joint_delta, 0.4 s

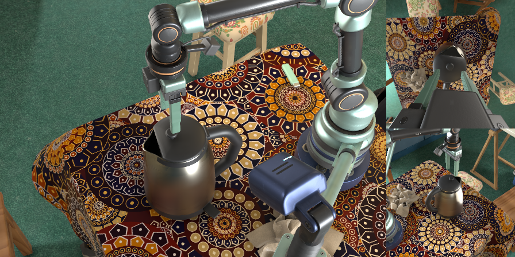R joints -41 6 91 82 -8, 300 258 1082, 0 0 -100, 76 -65 0, 50. Camera -9 736 1844, 27 -51 -82, -88 -48 0

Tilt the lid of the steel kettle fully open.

R499500530470502500
